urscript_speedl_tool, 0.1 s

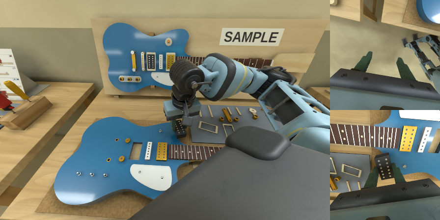R 55 346 257, 1 100 0, -97 1 -24, 37. L -465 272 -92, 0 100 0, 100 0 -8, 70. Base. Head -32 45. Camera 1304, 0 71 71, 100 0 0

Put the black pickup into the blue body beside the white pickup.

speedl(in_tool([0.047, 0.262, 0.000, 0.01, 0.00, 0.57]), a=5) # right
rq_move(192) # right
speedl(in_tool([0.000, 0.000, 0.000, 0.00, 0.00, 0.00]), a=5) # left
rq_move(95) # left
set_base([0.000, 0.000, 0.00])
set_head([0.00, 0.00])
